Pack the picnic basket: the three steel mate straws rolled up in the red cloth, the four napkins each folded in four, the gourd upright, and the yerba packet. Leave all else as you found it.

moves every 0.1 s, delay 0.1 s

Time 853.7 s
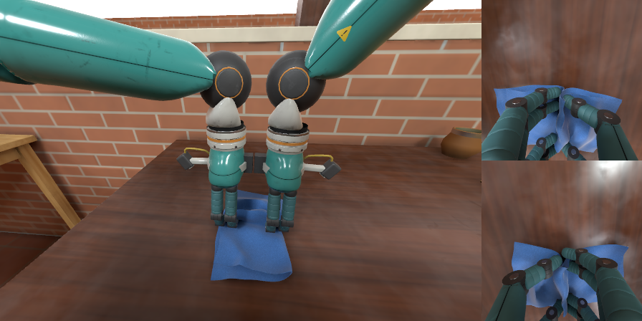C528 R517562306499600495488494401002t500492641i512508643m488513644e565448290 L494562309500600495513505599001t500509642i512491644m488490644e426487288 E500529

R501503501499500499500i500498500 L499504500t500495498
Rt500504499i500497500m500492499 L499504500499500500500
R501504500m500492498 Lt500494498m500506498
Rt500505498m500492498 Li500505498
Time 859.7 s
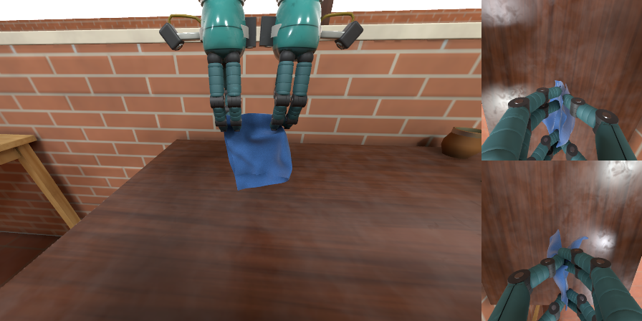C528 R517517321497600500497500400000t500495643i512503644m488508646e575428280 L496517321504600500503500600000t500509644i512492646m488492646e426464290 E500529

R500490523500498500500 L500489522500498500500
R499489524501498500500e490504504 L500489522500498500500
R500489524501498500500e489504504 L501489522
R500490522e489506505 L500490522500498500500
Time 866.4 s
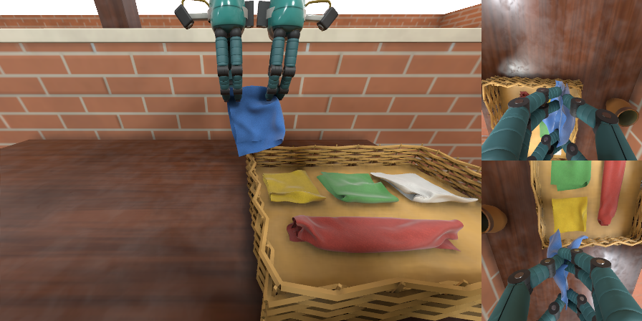C528 R517509339496600500502500400000t500495643i512503644m488508646e568433284 L496509339504600500498500600000t500509644i512492646m488492646e437459291 E500529

B497467497
B498468497
B498470498
B498471498
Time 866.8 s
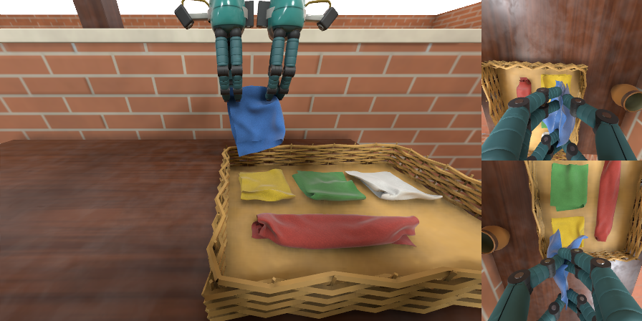C528 R517509339496600500502500400000t500495643i512503644m488508646e568433284 L496509339503600500498500600000t500509644i512492646m488492646e437459291 E500529

B498472498
B498473498
B498475498
B498476498
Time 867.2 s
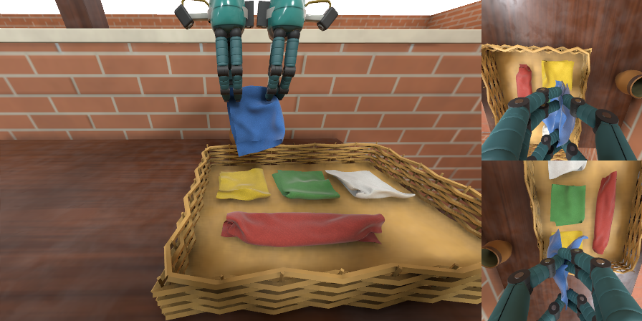C528 R517509339496600500502500400000t500495643i512503644m488508646e568433284 L496509339504600500498500600000t500509644i512492646m488492646e437459291 E500529

B498478499
B498480499
B498481498
B499482498
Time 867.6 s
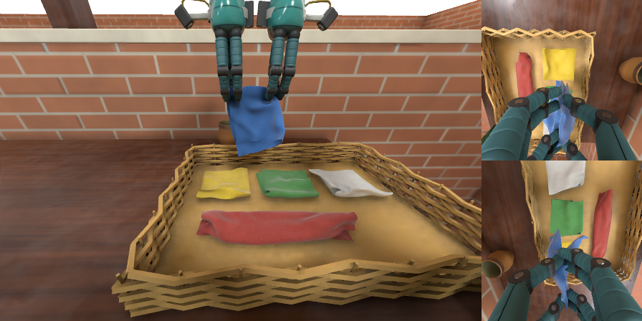C528 R517509339496600500502500400000t500495643i512503644m488508646e568433284 L496509339503600500498500600000t500509644i512492646m488492646e437459291 E500529

B499484499
B499486499
B499487499
B499489499
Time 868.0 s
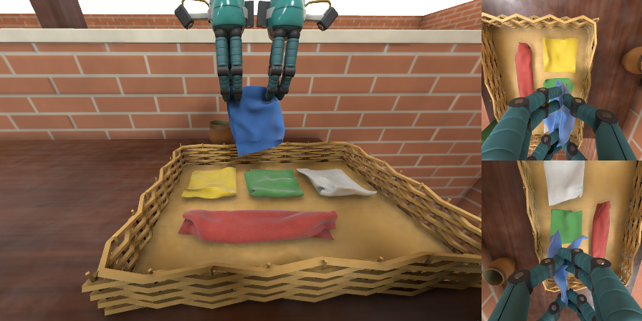C528 R517509339496600500502500400000t500495643i512503644m488508646e568433284 L496509339503600500498500600000t500509644i512492646m488492646e437459291 E500529

B499491500
B500493500
B500494500
B500496499
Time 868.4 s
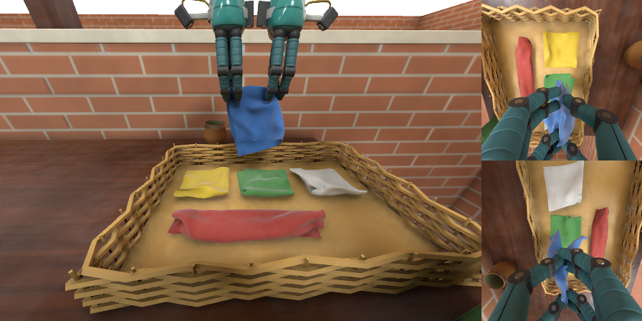C528 R517509339496600500502500400000t500495643i512503644m488508646e568433284 L496509339503600500498500600000t500509644i512492646m488492646e437459291 E500529

hold
hold
hold
hold
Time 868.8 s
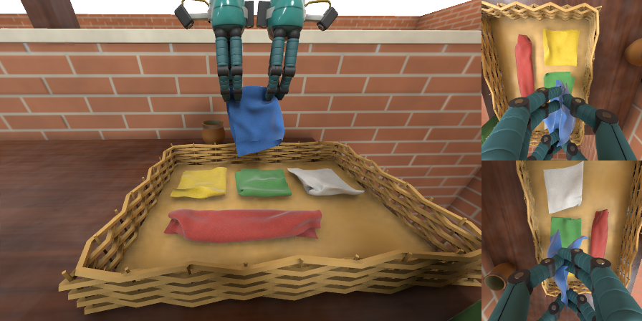C528 R517509339496600500502500400000t500495643i512503644m488508646e568433284 L496509339503600500498500600000t500509644i512492646m488492646e437459291 E500529

hold
hold
hold
hold
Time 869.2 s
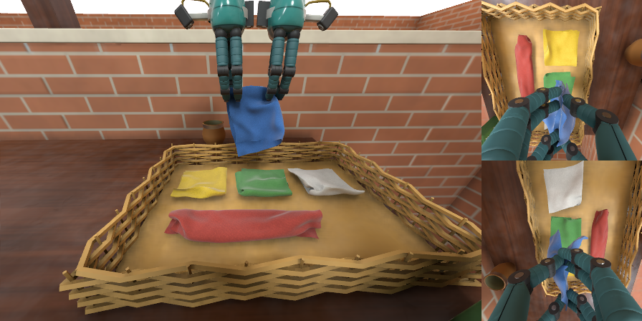C528 R517509339496600500502500400000t500495643i512503644m488508646e568433284 L496509339504600500498500600000t500509644i512492646m488492646e437459291 E500529

hold
hold
R503503500503500500500 L503503500503500500500
R505507500506500500500 L505507500507500500500
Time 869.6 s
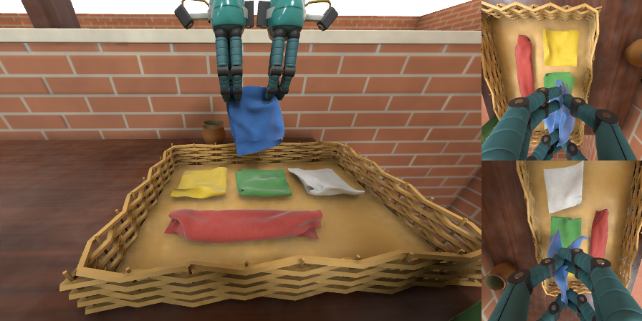C528 R517509339496600500502500400000t500495643i512503644m488508646e568433284 L496509339504600500498500600000t500509644i512492646m488492646e437459291 E500529

R507511501510501500500 L507511501510500500500
R508513502513501500500 L508514502513499500500
R507515503514500500500 L507516502514499500500
R504515503514501500500 L504516503514499500500
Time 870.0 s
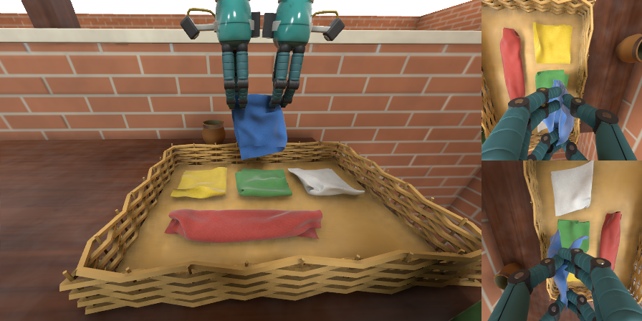C528 R520514340496599514501514401000t500495643i512503644m488508646e573430282 L499513340503599515498485599000t500509644i512492645m488492646e434461291 E500529

R501515505515501500500 L501515505515500500500
R500515507515500500500 L500515506515500500500
R500516507514500500500 L500516507514499500500
R500515507514501500500e491499501 L500515508514499500500
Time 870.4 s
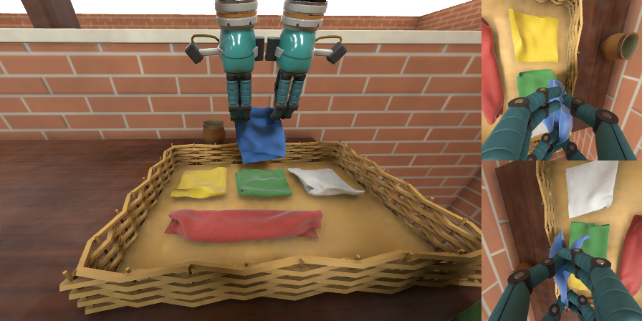C528 R521520343496593536501536407000t500495643i512503644m488508646e573427281 L500520342503593536497464593000t500509644i512492645m488492646e430464291 E500529

R500515506514501500500e496506504 L500515507514500500500
R500514505514501500500e503513506 L500514505514500500500
R500511504512500500500e506515506 L500511504512500500500
R500505504509500501500e506512504 L500506503508500500500
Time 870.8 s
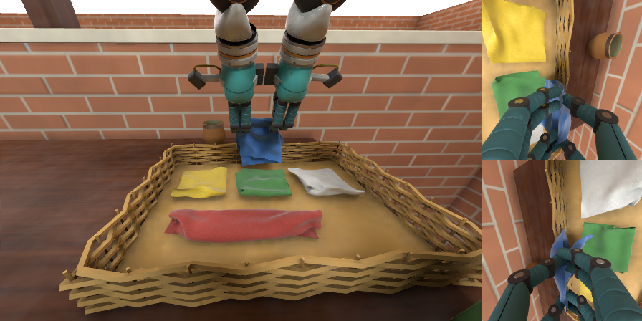C528 R521527346497584554500554416000t500495643i512503644m488508646e571429282 L500527345502583555496445583000t500509644i512492645m488492646e428468290 E500529

R500503502505500501500e504507503 L500504501504500500500i500507497
R500501501
hold
hold
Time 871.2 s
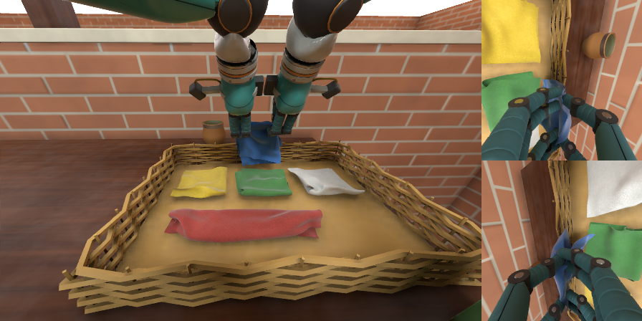C528 R521528347496579561499561421000t500495643i512503644m488508646e573432284 L500529346502579562497439579000t500508644i512492645m488492646e427470291 E500529

hold
hold
hold
L500500499
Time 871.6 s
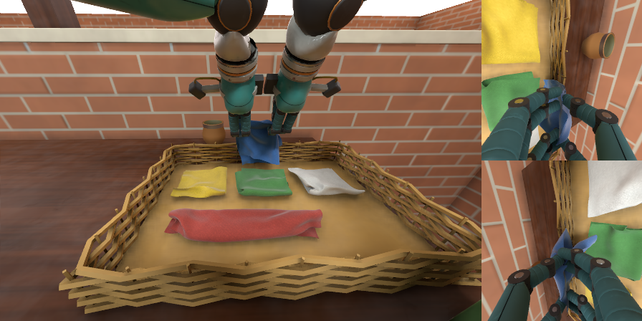C528 R521528347496579562499562421000t500495643i512503644m488508646e573432283 L500528346502579562497438579000t500508644i512492645m488492646e427470291 E500529

hold
hold
hold
hold
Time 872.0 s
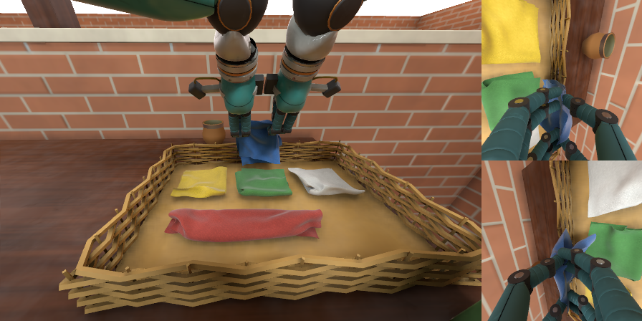C528 R521528347496579562499562421000t500495643i512503644m488508646e573432283 L500528346502579562497438579000t500508644i512492645m488492646e427470291 E500529

hold
hold
hold
hold
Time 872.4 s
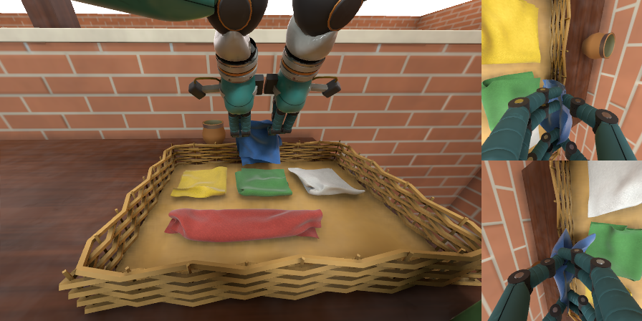C528 R521528347496579562499562421000t500495643i512503644m488508646e573432283 L500528346502579562497438579000t500508644i512492645m488492646e427470291 E500529

hold
hold
hold
R500504500501500500500 L500504500501499500500
R501509499503501500500 L500508500503499501500
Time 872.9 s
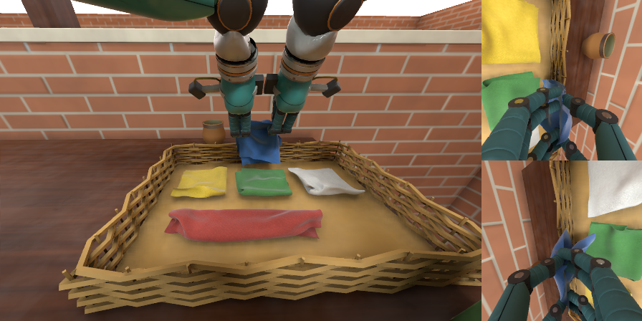C528 R521528347496579562499562421000t500495643i512503644m488508646e573432283 L500528346502579562497438579000t500508644i512492645m488492646e427470291 E500529

R501514498504501500500 L500513499505500501500e503505499
R500515497505500500500 L501515497505500500500
R500513492505500500500 L501514492504499500500
R500513487 L500513488
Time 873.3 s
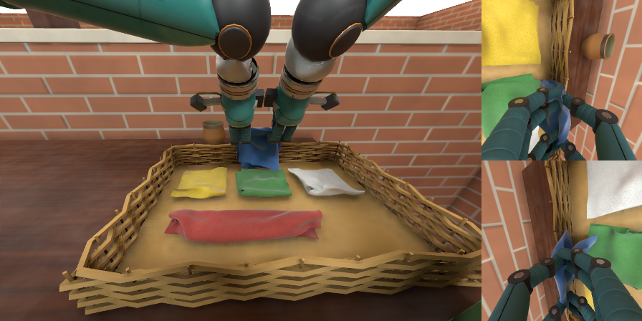C528 R521533346496575566499566425000t500495643i512503644m488508646e573437285 L500533346501575566496434575000t500508644i512492645m488492646e428472290 E500529

R500509487 L500509487500500500500
R500509487498500500500 L500509486
R500510486496500500500 L500510486497500500500
R500510487495500500500e498499501 L500509487495500500500
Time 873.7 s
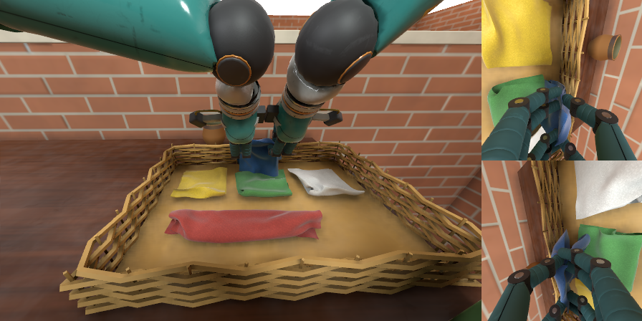C528 R521538341496574567499567426000t500495643i512503644m488508646e574441286 L500538340500574567496433574000t500508644i512492645m488492646e428476290 E500529

R501508490495500500500 L500507490495500500500
R500505492 L500506493496500500500
R500501496498500500500 L500502496
L500501498
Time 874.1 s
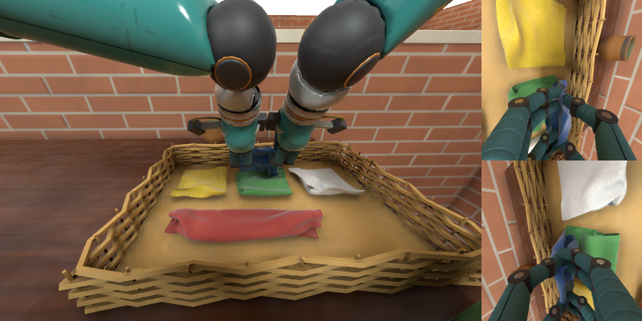C528 R522541336496578562499562422000t500495643i512503644m488508646e574441286 L500541335501578562496438578000t500508644i512492645m488492646e428477290 E500529

hold
hold
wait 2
L500499501
hold
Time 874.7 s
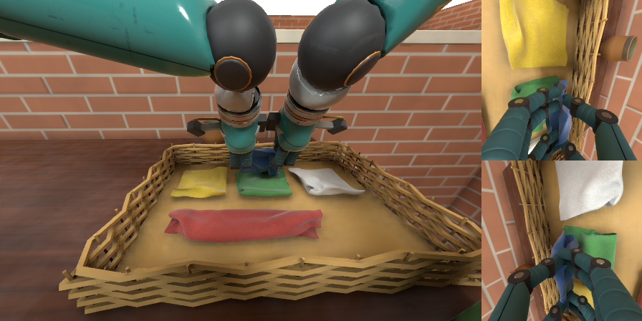C528 R522541335496579561499561421000t500495643i512503644m488508646e574441286 L500541335501579562496438579000t500508644i512492645m488492646e428477290 E500529

hold
hold
R500502497499500500500 L500501497498501500500
R500503494498500500500 L500503494496501500500
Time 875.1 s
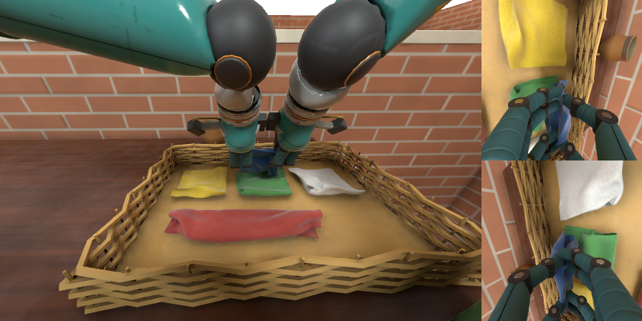C528 R522541335496579561499561421000t500495643i512503644m488508646e574441286 L500541335501579562496439579000t500508644i512492645m488492646e428477290 E500529

R500505491496499500500 L500505491495500499500
R500506490494499499500 L501507489494500499500
R500507489493500499500 L501508489493501500500
R500508490492500500500e496497499 L500508489492501500500
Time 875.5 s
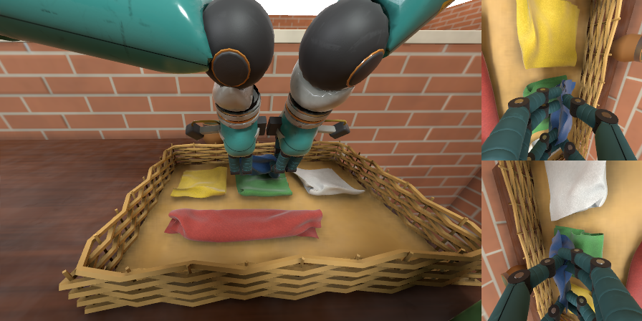C528 R522544331496583555500555417000t500495643i512503644m488508646e574441286 L500544331502584555496445584000t500508644i512492645m488492646e427477290 E500529

R500510490491500500500e496497499 L500509490491500500500
R500510491491499500500e496498500 L500510491491500499500
R501512492489499500500 L501512492489501499500
R501511494489500500500 L500511494489501500500
